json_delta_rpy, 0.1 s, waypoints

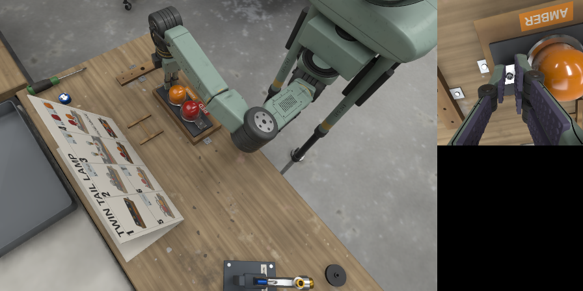R 559 -329 933, 0 0 -100, 31 95 0, 10. Camera 917 151 1714, -37 -23 -90, -71 69 11

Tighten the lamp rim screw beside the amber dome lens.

{"arm": {"position": {"x": -0.2, "y": 0.1, "z": -0.1}, "rotation": {"roll": 0.3, "pitch": -0.3, "yaw": -2.7}, "grip": 0.11}}
